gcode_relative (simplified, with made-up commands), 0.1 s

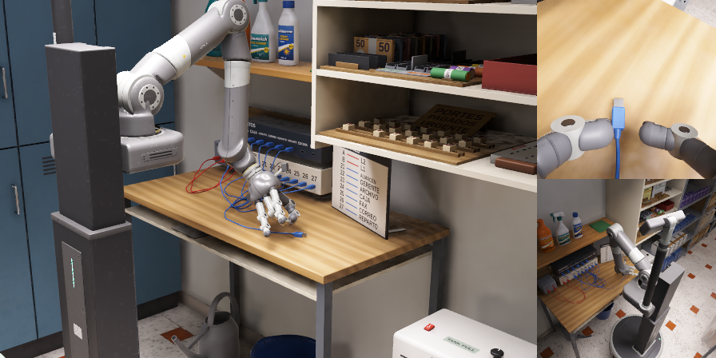R 430 -226 845, 23 -68 -70, -89 -44 14, 21, tips 0 -23 158, 30 125 157, 0 21 161, -30 125 157. Camera -932 -1673 1544, 63 72 -27, 75 -66 0

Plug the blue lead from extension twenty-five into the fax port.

G91 G1 X0.2 Y0.4 Z-1.1 A0.0 B0.0 C-0.5 S21.8
